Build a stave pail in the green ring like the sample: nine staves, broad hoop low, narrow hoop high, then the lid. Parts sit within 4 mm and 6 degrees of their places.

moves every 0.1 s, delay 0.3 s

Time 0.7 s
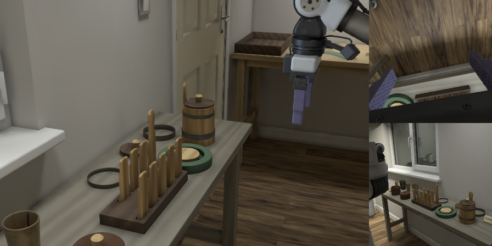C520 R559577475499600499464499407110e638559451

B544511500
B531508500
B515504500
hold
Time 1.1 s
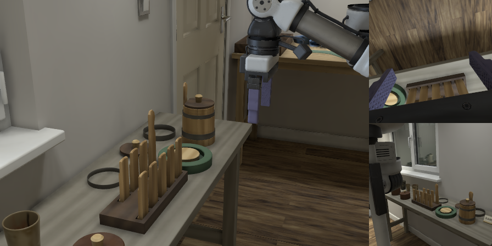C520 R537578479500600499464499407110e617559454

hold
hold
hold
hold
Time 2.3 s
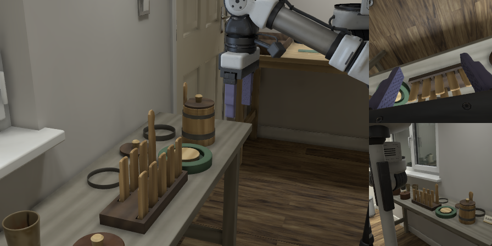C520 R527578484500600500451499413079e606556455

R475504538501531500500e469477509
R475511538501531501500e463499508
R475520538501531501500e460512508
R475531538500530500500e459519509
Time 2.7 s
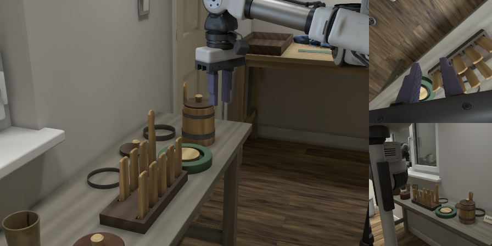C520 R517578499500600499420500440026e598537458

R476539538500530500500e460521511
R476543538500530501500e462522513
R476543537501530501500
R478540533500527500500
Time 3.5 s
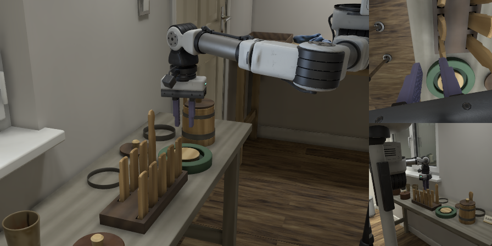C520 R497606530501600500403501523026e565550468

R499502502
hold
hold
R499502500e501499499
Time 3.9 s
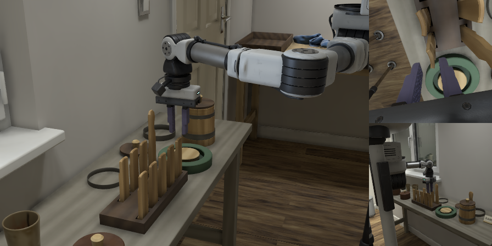C520 R494612535500600500407500536026e559554472

R499506500501500501500e501501499
R499512500e501504499
R499517500
R499520500
R499518500
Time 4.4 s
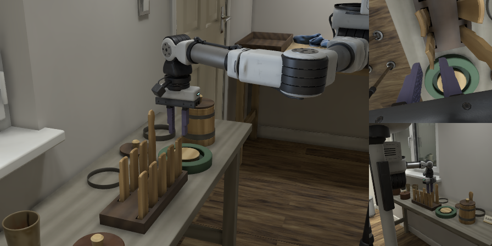C520 R494613535500600500406500535026e559554472

R500514500
R500509500
hold
hold
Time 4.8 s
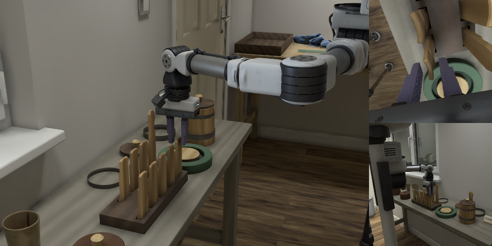C520 R493620535499600500406499535026e559558472

R500500500500500500474
hold
R500500500
hold
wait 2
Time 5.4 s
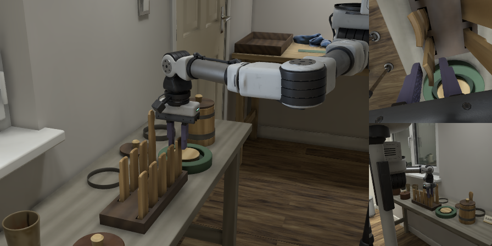C520 R493623535499600500406499535026e559560472

hold
hold
R500493500
R500485500
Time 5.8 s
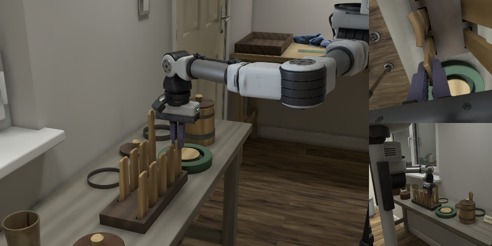C520 R493623535499600500406499535008e559560472

R500476501500499500500
R499472505500496500500
R496479516500490500500
R493489527500483499500e480488516
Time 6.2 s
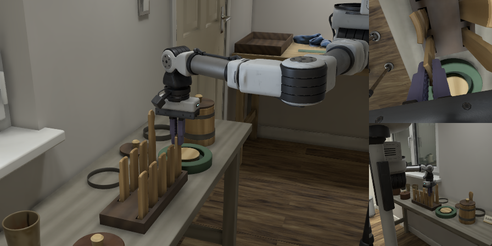C520 R493618535499600500406499535008e559558472

R490496540499475499500
R488499548499470500500
R488501550500470500500
R489502546500472500500
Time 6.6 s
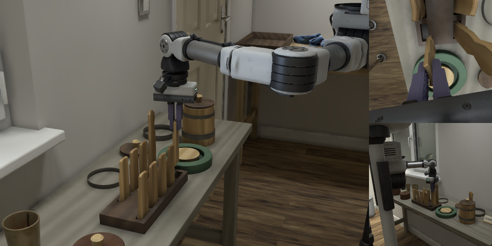C520 R491611543500600500401500517008e554554475

R492506534500478500500e480501525
R495509521500486500500e488501516
R498507509
hold
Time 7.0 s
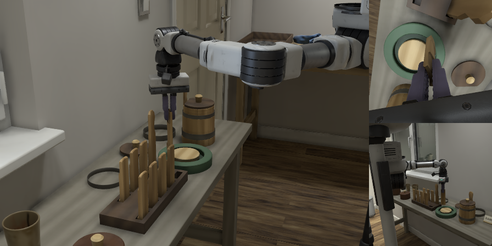C520 R486611563500600500403500475008e541554489

hold
R500500500500500500500
hold
R501501500
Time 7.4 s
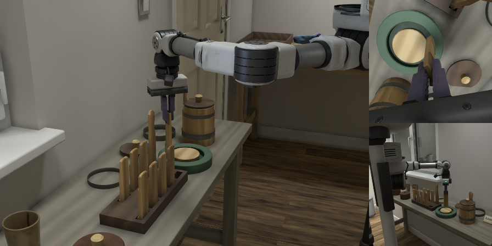C520 R486614567500600500406500467008e538554493

R503502500501500501500
R503504501
R503505501
R502506500
R501507500
R500509500
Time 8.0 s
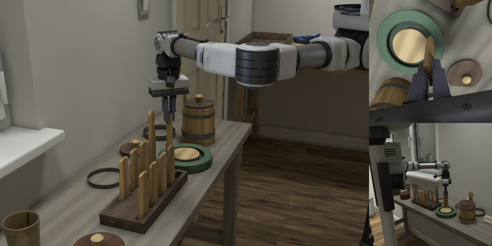C520 R486615567499600501406499467008e538555492

R500511500
R500510500
R500507500500500501518
R500504500
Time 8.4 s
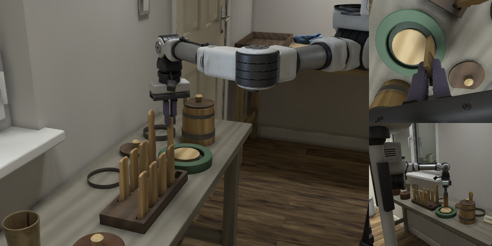C520 R487618567499600501406500467008e538557492

hold
hold
hold
hold
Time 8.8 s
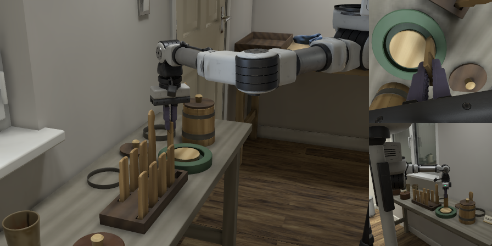C520 R487621567498600501406499467009e538558492

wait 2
R500493500
R500484499
R501475498500501500500
R502472494500503499500e504482495
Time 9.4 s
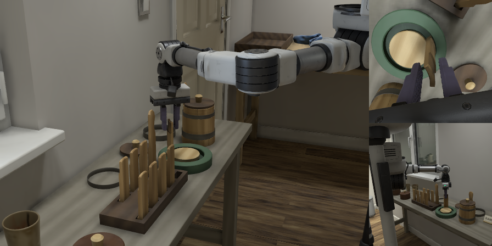C520 R487621567498600501406499467026e538558492

R506479483500508499500
R511490471500513500500
R512497458500518500500
R510499450500522500500e532500467
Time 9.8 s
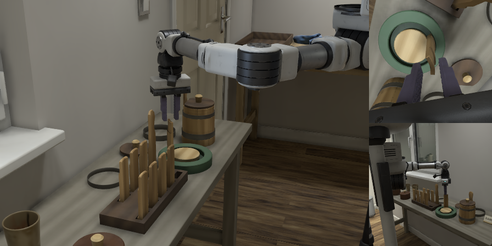C520 R487612566499600501405499469026e539554491

R506500446500524499500e532501470
R501501446499524499500e530500475
R494502448499523500500e524502481
R490503453500521500500e518502487
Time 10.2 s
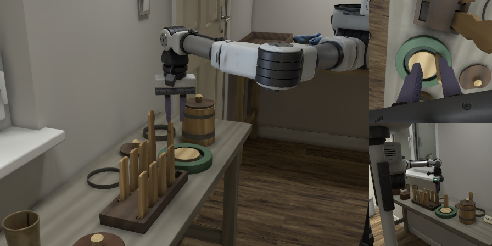C520 R492609550499600501400499493026e550553479

R491507465500515500500
R494513478499509500500
R496508490499505500500
hold
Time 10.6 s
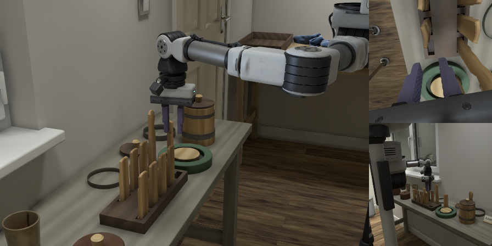C520 R490610528500600501404500527026e561553471

hold
hold
R500504500
R500509500
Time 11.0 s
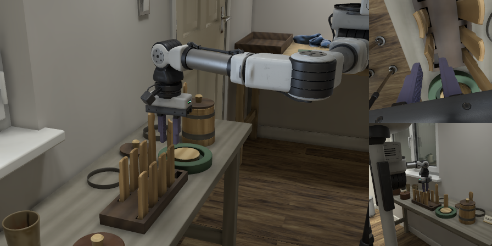C520 R489613522500600500406500535026e562555470

R500516500
R500520500500500501500
R500518500
R500512500
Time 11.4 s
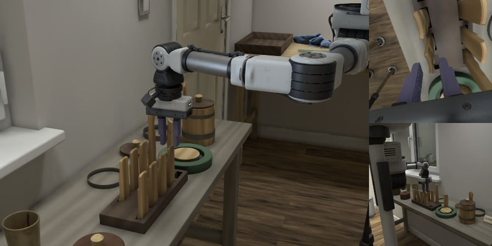C520 R489616522500600500406500535026e562556470

R500506500
hold
hold
R500500500500500500474
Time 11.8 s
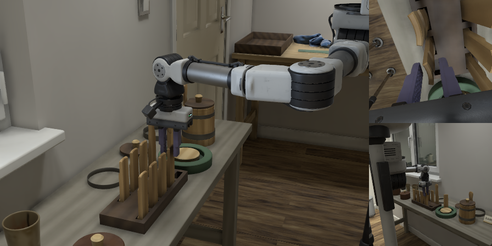C520 R489622522499600500406499535026e563560469

hold
hold
hold
hold
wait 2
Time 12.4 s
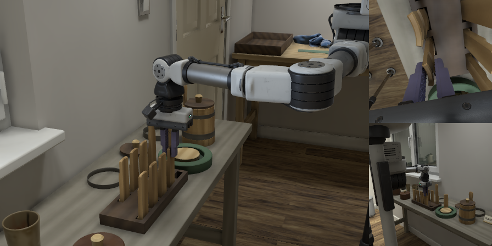C520 R488623522499600500406499535008e563560469

hold
R500492500e501492499
R500484500
R500477501500498500500
R501477504500496500500
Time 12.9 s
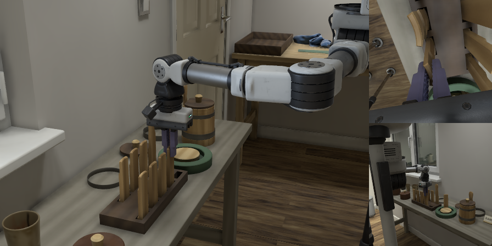C520 R489622522499600500406499535008e563560470

R501483511500488500500
R502493519500480499500
R502499528500471499500
R503500534500465500500
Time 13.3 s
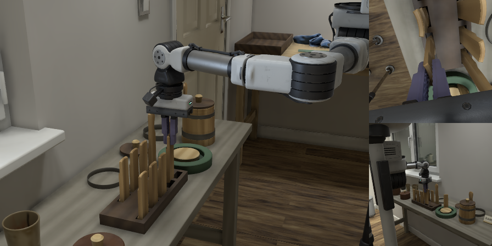C520 R489613523499600500405499531008e562556469

R504500536500462500500
R504500536501461500500
R503500536501461499500
R503500536501462499500
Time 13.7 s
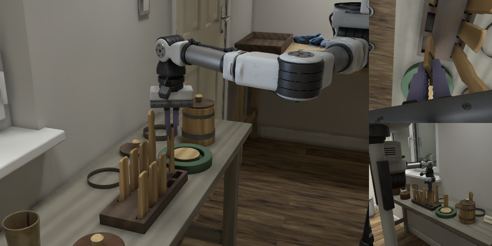C520 R490612535499600500401499486008e557556473

R503500535500463500500
R503501532500466500500
R503504523500475500500
R502507514500484500500e493484506
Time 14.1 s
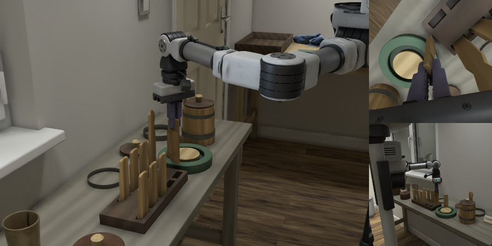C520 R491612551500600501424500436008e550558480

R501506507501492500500e497483502
hold
hold
hold
